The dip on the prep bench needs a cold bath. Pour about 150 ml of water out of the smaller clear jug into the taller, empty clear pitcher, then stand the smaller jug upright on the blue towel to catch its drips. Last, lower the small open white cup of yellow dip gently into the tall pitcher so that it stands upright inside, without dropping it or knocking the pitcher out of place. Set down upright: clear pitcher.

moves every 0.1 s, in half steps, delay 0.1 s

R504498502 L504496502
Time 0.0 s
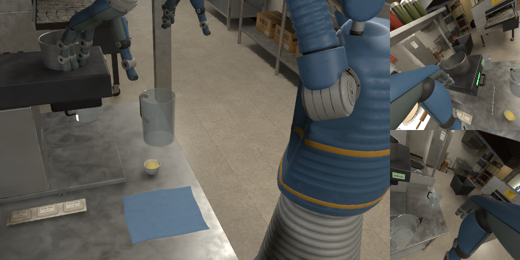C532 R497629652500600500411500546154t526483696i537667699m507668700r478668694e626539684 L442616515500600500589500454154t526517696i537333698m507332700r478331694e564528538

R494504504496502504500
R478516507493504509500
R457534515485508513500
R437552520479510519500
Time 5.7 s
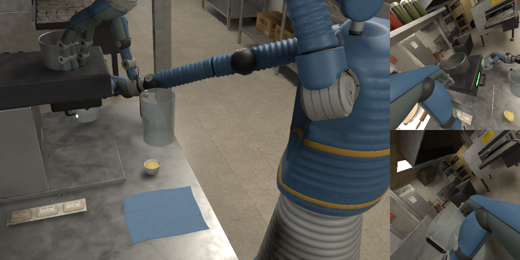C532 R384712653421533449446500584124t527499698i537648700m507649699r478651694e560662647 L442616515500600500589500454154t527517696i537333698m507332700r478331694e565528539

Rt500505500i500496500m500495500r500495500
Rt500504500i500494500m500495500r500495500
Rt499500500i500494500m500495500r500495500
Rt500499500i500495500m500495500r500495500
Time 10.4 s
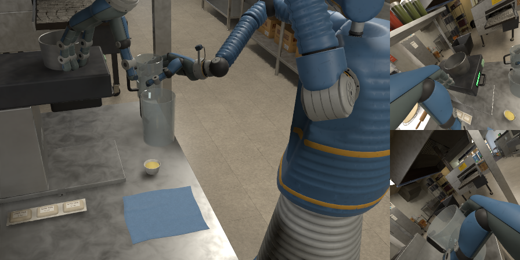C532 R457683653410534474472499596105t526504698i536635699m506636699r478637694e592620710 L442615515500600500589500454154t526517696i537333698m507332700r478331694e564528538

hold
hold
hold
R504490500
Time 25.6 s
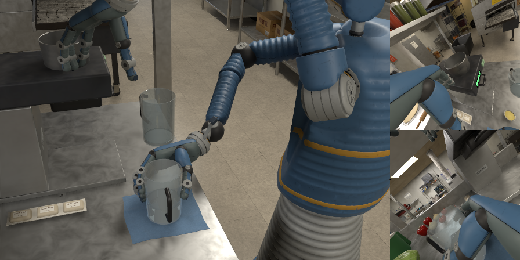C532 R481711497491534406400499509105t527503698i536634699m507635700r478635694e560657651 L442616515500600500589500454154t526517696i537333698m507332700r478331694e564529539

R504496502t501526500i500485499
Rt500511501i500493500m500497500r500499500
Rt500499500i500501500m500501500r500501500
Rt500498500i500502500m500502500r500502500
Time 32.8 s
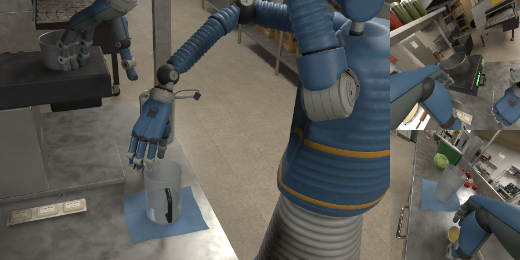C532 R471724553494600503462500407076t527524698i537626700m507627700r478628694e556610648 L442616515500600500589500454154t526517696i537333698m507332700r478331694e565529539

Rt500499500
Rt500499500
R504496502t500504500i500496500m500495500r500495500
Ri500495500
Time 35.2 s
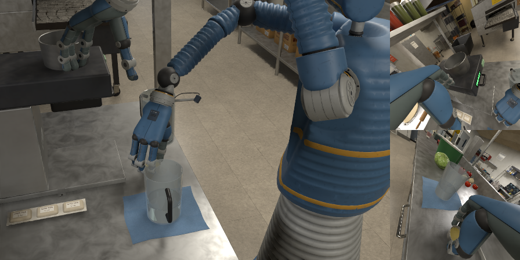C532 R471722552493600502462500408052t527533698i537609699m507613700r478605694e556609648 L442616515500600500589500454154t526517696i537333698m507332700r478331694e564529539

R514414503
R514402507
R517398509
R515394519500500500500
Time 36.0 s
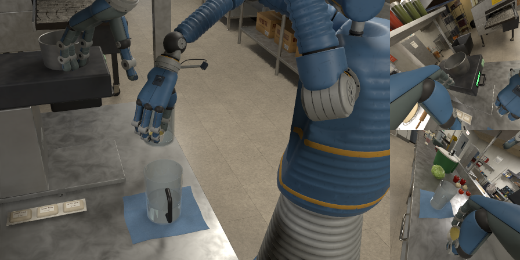C532 R475688561490599503462499408052t527533698i537609699m507613700r478605694e565586658 L442616515500600500589500454154t526517696i537333698m507332700r478331694e564529539

R514396565
R513398569502500502500
R513404575502500502500
R510416586504500502500
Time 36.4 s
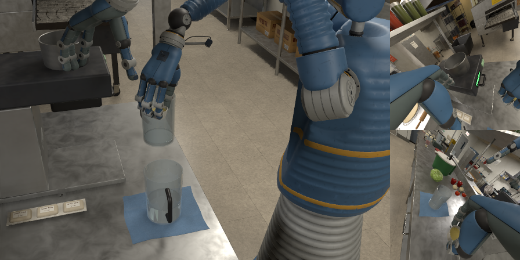C532 R477670573488599504462499408052t527533698i537609699m507613700r478605694e574577667 L442616515500600500589500454154t526517696i537333698m507332700r478331694e564529539

R508432594504500502500
R505456604e526512560
R501476608502500502500
R497496610
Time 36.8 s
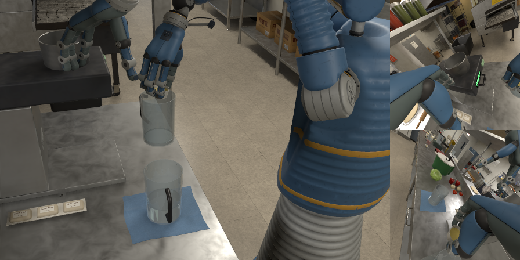C532 R477663588486599505462499408052t527533698i537609699m507613700r478605694e581575678 L442616515500600500589500454154t526517696i537333698m507332700r478331694e564529539

R495508609502500502500
R495514603
R496516594502500502500
R499512578
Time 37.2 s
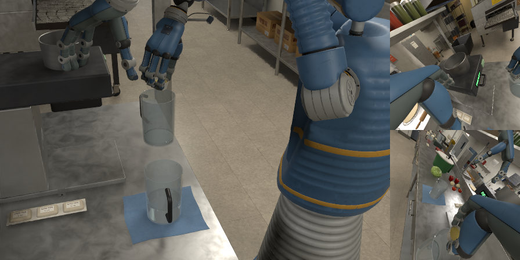C532 R476666606484599505462499408052t527533698i537609699m507613700r478605694e586579689 L442616515500600500589500454154t526517696i537333698m507332700r478331694e564529539

R500508560
R502504534
R501500516504500500500
hold
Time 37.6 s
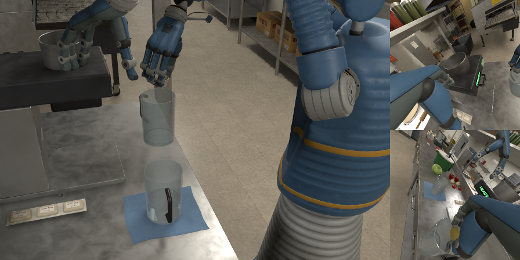C532 R476667614484599505462499407052t527533698i537609699m507613700r478605694e587581693 L442616515500600500589500454154t527517696i537333698m507332700r478331694e564529539

hold
hold
hold
hold
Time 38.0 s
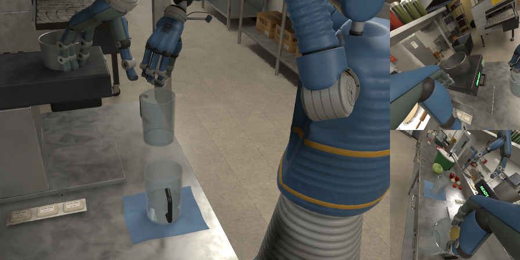C532 R475667614484599507462500407052t527533698i537609699m507613700r478605694e587581692 L442616515500600500589500454154t526517696i537333698m507332700r478331694e564529539

hold
R504498502
hold
hold
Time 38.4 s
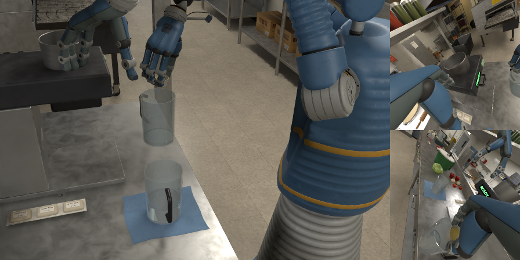C532 R475667614484599507462500407052t527533698i537609699m507613700r478605694e587581692 L442616515500600500589500454154t526517696i537333698m507332700r478331694e564529539

R504510504
R504524504
R506540506
R506546506e485542509
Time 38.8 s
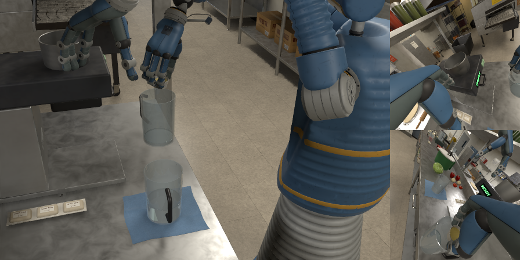C532 R476671615484599507462500407052t527533698i537609699m507613700r478605694e587582692 L442616515500600500589500454154t526517696i537333698m507332700r478331694e564529539

R507544508e489540511
R509538509
R511526515
R511512517
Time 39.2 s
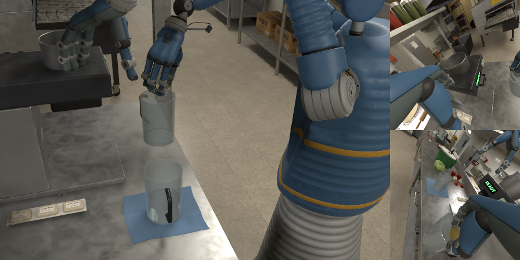C532 R477679616484598507462500407052t527533698i537609699m507613700r478605694e586586695 L442616515500600500589500454154t526517696i537333698m507332700r478331694e564529539

R509506515
R509508511
R507512508
R504512504
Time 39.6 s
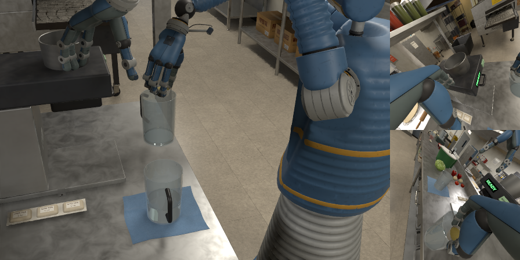C532 R477681618484598506462500407052t527533698i537609699m507613700r478605694e587587696 L442616515500600500589500454154t526517696i537333698m507332700r478331694e564529539

hold
hold
hold
hold
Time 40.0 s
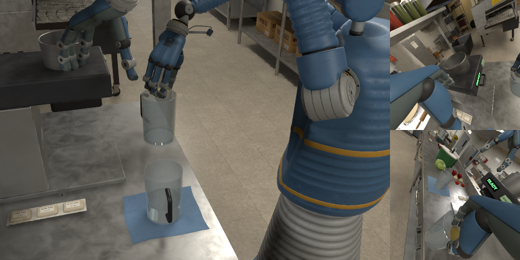C532 R477682618484598507462500407052t526533698i537609699m507613700r478605694e587587696 L442616515500600500589500454154t527517696i537333698m507332700r478331694e564529539

R504502502
R504504502
hold
R504504502
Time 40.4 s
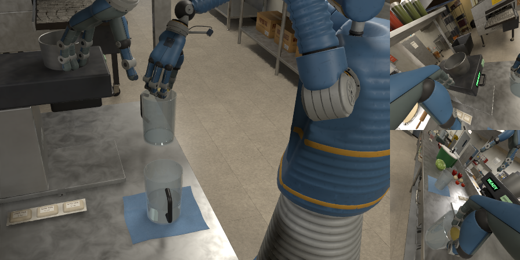C532 R477682618484598507462500407052t526533698i537609699m507613700r478605694e587587696 L442616515500600500589500454154t526517696i537333698m507332700r478331694e564529539

Rt502505500m500496499
hold
hold
R504504502t501503500i500499500m500498500
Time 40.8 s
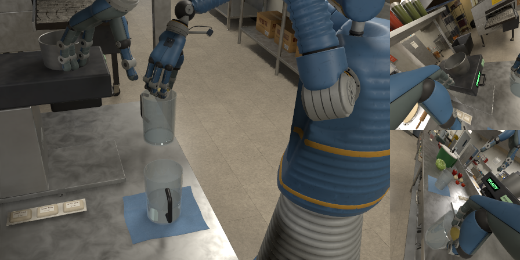C532 R477682618484598507462501407052t526533698i537609699m507613700r478605694e587587696 L442616515500600500589500454154t526517696i537333698m507332700r478331694e564529539

R504508502t499500500i500501500m501500500
R504510500t499499500i500502500m500502500r500502500
R504510500i500501500
R504506500
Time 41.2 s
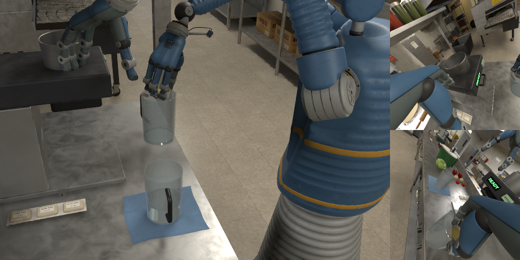C532 R477684618484599507462500407056t526532698i537611699m507616700r478607694e587588696 L442616515500600500589500454154t526517696i537333698m507332700r478331694e564529539

R504504502
R504506500m500498500
R504508500
R502508500
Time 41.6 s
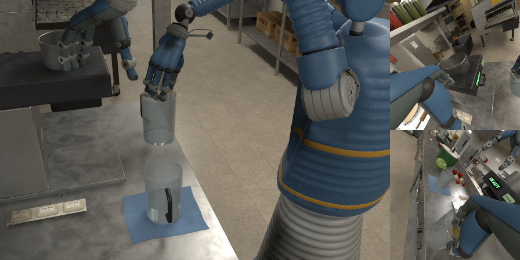C532 R477685618484599507462500407056t526532698i537611699m507616700r478607694e586589696 L442616515500600500589500454154t526517696i537333698m507332700r478331694e564529539

R502510500m500498499
R502510500
R504512500m500497499
R504508502
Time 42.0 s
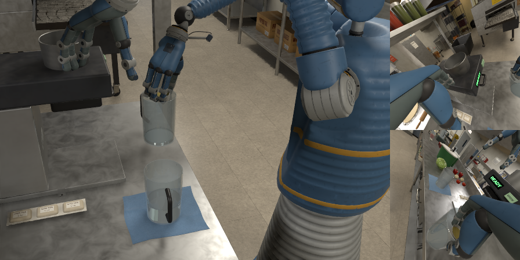C532 R477688618484599507462500407055t526532698i537611699m507615700r478607694e586590696 L442616515500600500589500454154t526517696i537333698m507332700r478331694e564529539

Rt500501500
R504498502t500502500
hold
hold
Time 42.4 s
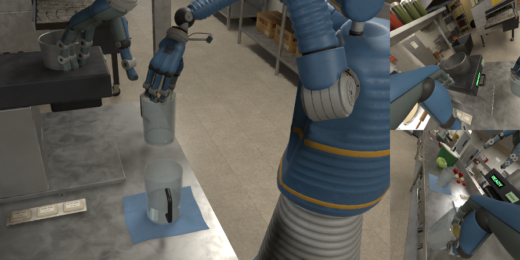C532 R477689618484599507462500407053t526533698i537611699m507614700r478607694e586590696 L442616515500600500589500454154t526517696i537333698m507332700r478331694e564529539

hold
Rm501499500
R504496500
hold
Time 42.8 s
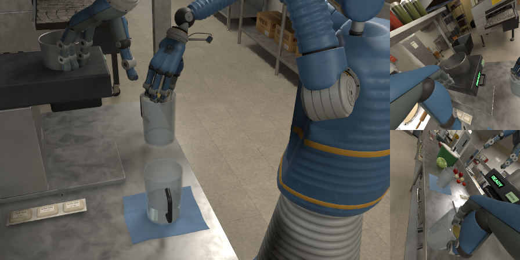C532 R477689618484599507462500407053t526533698i537611699m508614700r478607694e586590696 L442616515500600500589500454154t526517696i537333698m507332700r478331694e564529539

Rm500500499
hold
R502496500
Rm499500500
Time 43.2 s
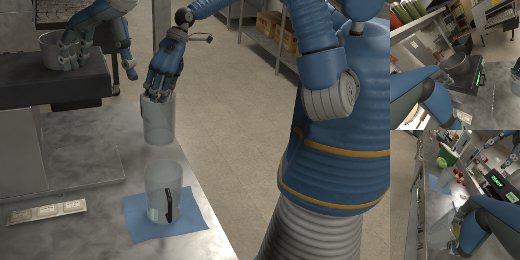C532 R477689618484599507462500407053t526533698i537611699m508615699r478607694e586590696 L442616515500600500589500454154t526517696i537333698m507332700r478331694e564529539

hold
R504502500
R504508500
R504516500
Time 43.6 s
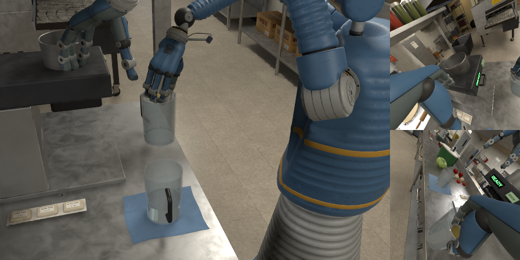C532 R477689618484599507462500407054t526533698i537611699m507615699r478607694e585591696 L442616515500600500589500454154t526517696i537333698m507332700r478331694e564529539

R504520500m500500501
R504524500t500501499
R504526500
R504528500m500499500
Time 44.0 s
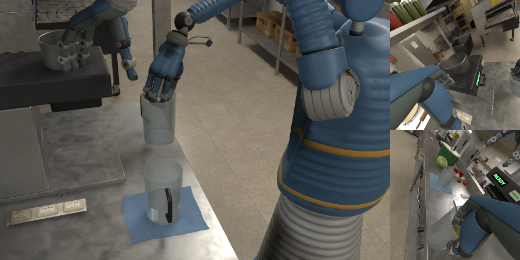C532 R477694618484599507462500407054t526533697i537611699m507616700r478607694e584593696 L442616515500600500589500454154t526517696i537333698m507332700r478331694e564529539

R502528500
R502528500t500501500m501498499
R502528500
R504528500
